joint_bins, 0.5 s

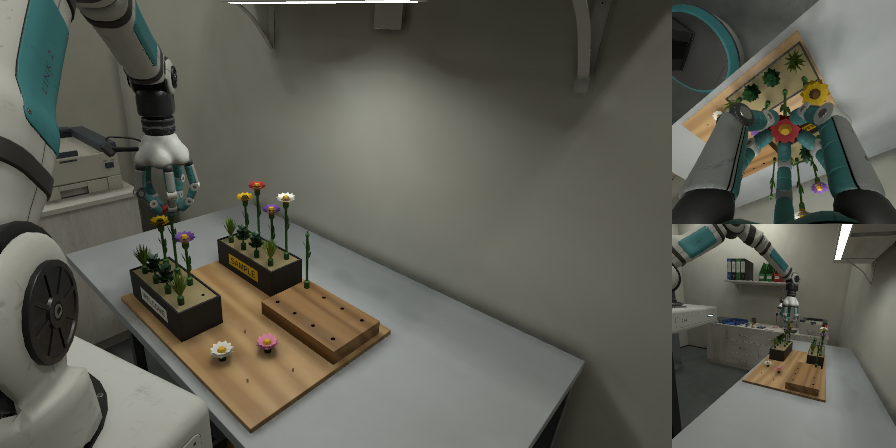R joints -36 38 82 0 60 52, 559 364 244, -1 -1 -100, 96 -27 -1, 33, tips 0 -23 146, 23 -8 146, 15 21 146, -14 20 146, -22 -7 146. Torso joints 748. Camera -31 -311 589, 82 40 -41, 46 -89 4

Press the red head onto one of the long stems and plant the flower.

128 127 128 128 129 128 61 128 115 133 142 126 134 138 139 134 117 141 136 114 124 134 128
